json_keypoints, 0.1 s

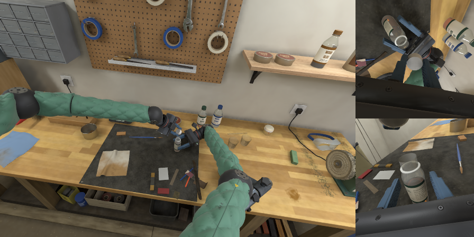R 856 -266 57, -49 84 -22, 87 50 0, 60. L 855 -260 168, 34 -57 -75, 74 -34 58, 31. Camera 181 -298 850, 75 5 -66, 12 -99 7
{"right": {"points": [914.8, -367.0, 84.2, 821.6, -285.8, 57.1, 891.2, -245.5, 57.5]}, "left": {"points": [814.3, -192.4, 258.2, 873.4, -268.9, 182.8, 836.0, -251.9, 153.2]}}

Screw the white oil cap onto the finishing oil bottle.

{"right": {"points": [914.3, -364.5, 78.3, 821.1, -283.7, 50.0, 890.7, -243.4, 50.1]}, "left": {"points": [822.0, -206.1, 267.6, 873.8, -267.5, 175.9, 836.8, -255.6, 157.2]}}
